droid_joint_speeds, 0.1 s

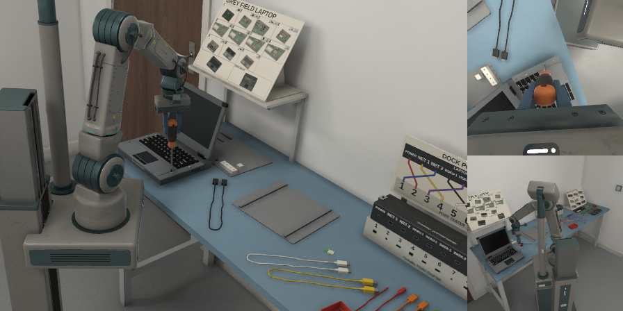R joints -55 8 5 120 -3 54 -43, 257 331 204, 1 -4 -100, -97 -26 0, 31. Torso joints 490. Base. Camera 261 -1290 1013, 11 87 -48, 99 -9 8

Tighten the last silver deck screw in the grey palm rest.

[0.00, -0.02, -0.19, 0.03, 0.21, -0.02, 1.85, 0.80, 0.000, 0.000, 0.000, 0.00]
